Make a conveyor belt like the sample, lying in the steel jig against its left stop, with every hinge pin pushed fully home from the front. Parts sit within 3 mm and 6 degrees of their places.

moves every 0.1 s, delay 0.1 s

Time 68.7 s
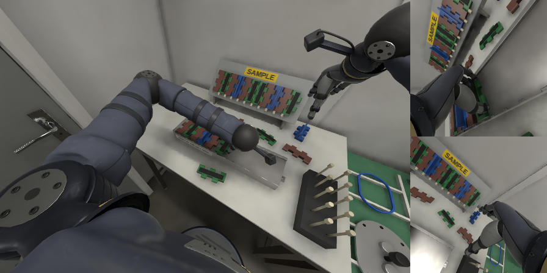C549 R577561337500600500547500588096t515488623i521606624m504606625r487607622l472604602e616544260 L525615339469593519447500415041t515493625i515419625m506455563r490458556l478458551e455553345 E529550

L493501505
L492501505t499481498r500499500
L493501504
L495500503
L497500502t500486500i501513499
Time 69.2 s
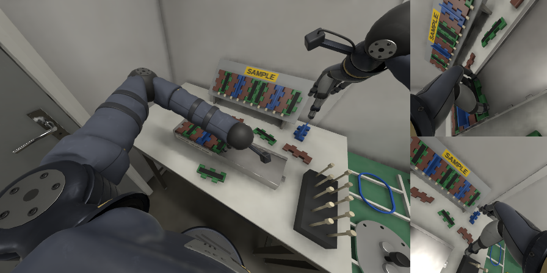C549 R577560337500600500547500588096t515488623i521606624m504606625r487607622l472604602e616544260 L522615340469593519447500415041t515493624i515419625m506455563r490457556l478458551e452552345 E529550

Lt500496500i500504500
L501500500t500501500i500499500
Lt500502500i500498500
Lt500503500i500497500
Lt500504500i500496500
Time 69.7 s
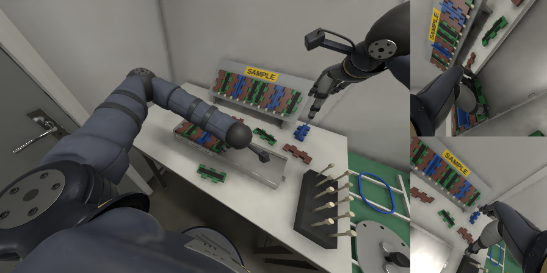C549 R577560337500600500547500588096t515488623i521606624m504606625r487607622l472604602e616544260 L521615341469593519447500415044t515495624i515417625m506455563r490457556l478458551e452552345 E529550

Lt500504500i500492500m500501505r500502503l500501503
Lt501502500m500502507r500503504
Li500494500m500502507r500502506l501502506
Lm500500506l500501503
Lm500500505r500500503
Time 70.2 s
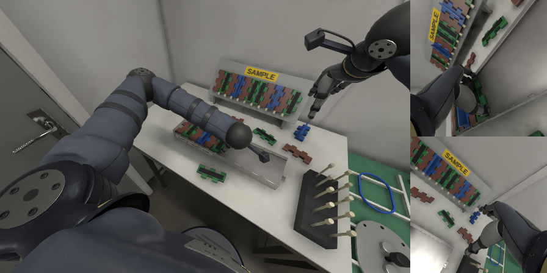C549 R577560337500600500547500588096t515488623i521606624m504606625r487607622l472604602e616544260 L521615341469593519447500415052t515499624i514408625m506457569r490460560l478460554e452552345 E529550

Lr500500502l500500502
Lr500500502
Lr500500502
Lr500500502l500500502
R500499499 L500499500
R502496498 L501494499
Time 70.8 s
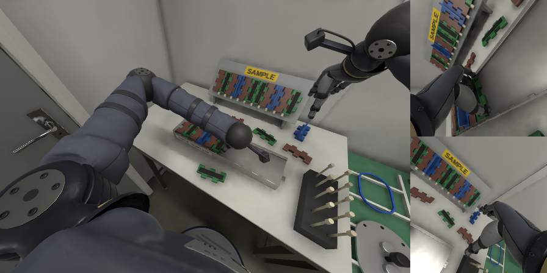C549 R577560337500600500547500588096t515488623i521606624m504606625r487607622l472604602e616544260 L521615341469593519447500415052t515499624i514407625m506457574r490460565l478461559e452552345 E529550

R506493494501500500500 L502487499l501500501
R514496485502500499500 L504481499
R523502476503500498500 L507478500499501499500
R531511467504500498500 L518481505498503497500
R536518462504500498500 L530488513496506495500t500495500i501504500
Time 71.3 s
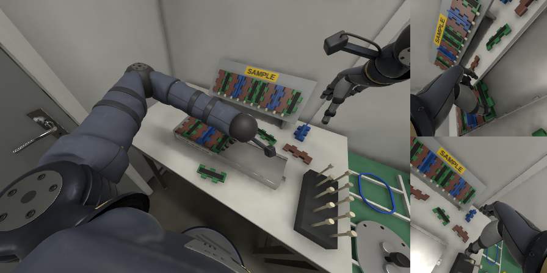C549 R587560327502600505547495588096t515488623i521606624m504606625r487607622l472604602e624546248 L526606341472594519446500416052t515499624i514407625m506457574r490460566l479461560e453548345 E529550

R538523460504500498500 L543495519494509492500t500488500i501512500e510499499
R538524460504500498500 L551500524492510490500t499498500i500502500
R538526460504500498500 L555504526492511490500t500493500i500506500m500500499r500500499l500500499
R538526461504500497500 L555509526492511490500t500498500i500503500m500500501r500500501l500501500
R537528461504500497500 L552513524492511490500t500496500
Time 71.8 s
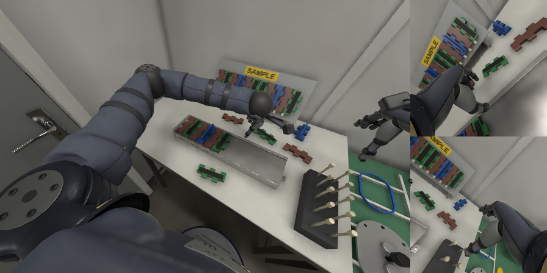C549 R605572308506599512546486587096t515488623i521606624m504606625r487607622l472604602e632553220 L550605352487599510433499426041t515492624i515414625m506457574r490460565l479461559e458549345 E529550

R536528461505500498500 L546516521492509491500t500499500m500500501r500500501e522516495
R536528461505500498500e487490426 L533517515494507493500t500492500i500508500m500500498r500500498l500499499e519513495
R534528462504500498500 L521517510497504495500t500498500i500502500m500500499r500500499l500499500e512512496
R529526467503500498500 L510514505499502497500t500495500i500506500e506510498
R525519475503500498500 L504507503t500502500i500497500m500500501r500500501
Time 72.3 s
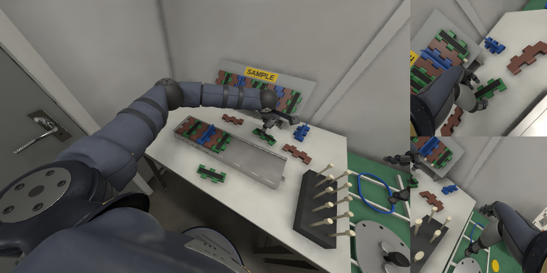C549 R625588288511597520546477586096t515488623i521606624m504606625r487607622l472604602e628552182 L569615361499600500424499435031t515485624i515422625m506457573r490460565l479461559e469558343 E529550

R517515483502500499500 L500505501
R510509490
R504505495501500500500
hold
hold
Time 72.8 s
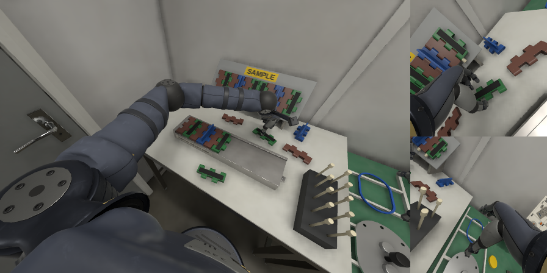C549 R632593282512597523545474585096t515488623i521606624m504606625r487607622l472604602e622547169 L569616361500600500424500435034t515487624i515419625m506457574r490460566l479461560e470559342 E529550

hold
hold
L499508499
L499516499500501500500
L499520500
L500518500
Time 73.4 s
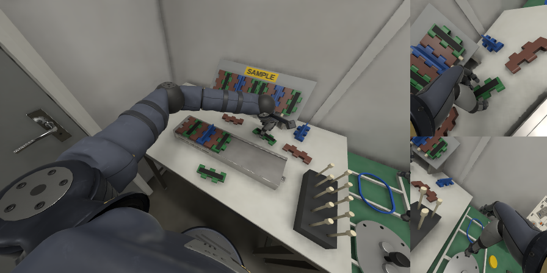C549 R631593282512597523545474585096t515488623i521606624m504606625r487607622l472604602e622547169 L569620361500600500423500436034t515487624i515419625m506457574r490460566l479461560e470560342 E529550

L500514500
L500509500
L499505500
Lt500495500i500504500
Li500505500
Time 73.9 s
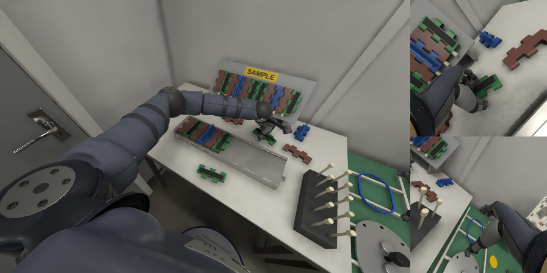C549 R632593282512597523545474585096t515488623i521606624m504606625r487607622l472604602e622547169 L569625361500600500423500436033t515487624i515419625m506457574r490460566l479461560e470564342 E529550

Lt500495500
Lt500495500i500505500
Li500505500
Lt500496500i500505500
Lt500496500i500506500
Lt500495500i500506500
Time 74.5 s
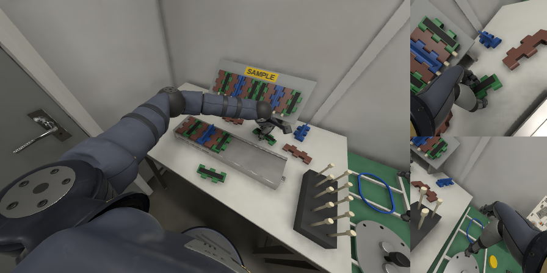C549 R631593282512597523545474585096t515488623i521606624m504606625r487607622l472604602e622547169 L569625361500600500423500436026t515482625i515425626m506457574r490460566l479461560e470564342 E529550

Lt500495500i500506500
Lt500495500i500506500
Lt500498500i500507500
Lt500496499i501506499
Lt501490498i502511497m500500498r500500498l500500498
Lt501485496i502516495m500500497r500500497
